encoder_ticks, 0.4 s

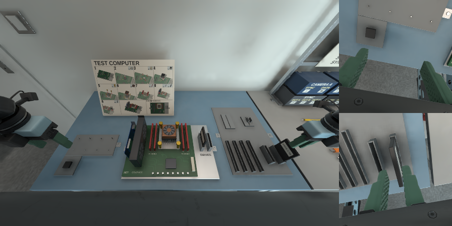R joints 100 93 -80 118 -91 86 -155, 363 -481 123, 0 1 -100, 0 -100 -1, 21. L joints 126 86 -95 133 -85 94 -133, 339 375 177, 0 -1 -100, -1 -100 1, 78. Torso joints 425. Base. Head 0 50. Camera 181 0 524, 64 0 -77, 0 -100 0
3188,3103,1139,3387,1012,3022,288,21,3484,3027,966,3567,1082,3115,538,78,425,0,0,2048,2048,2618

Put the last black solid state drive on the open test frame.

3151,3094,1114,3374,983,2966,286,21,3484,3027,966,3567,1082,3115,538,78,425,0,0,2048,2049,2618
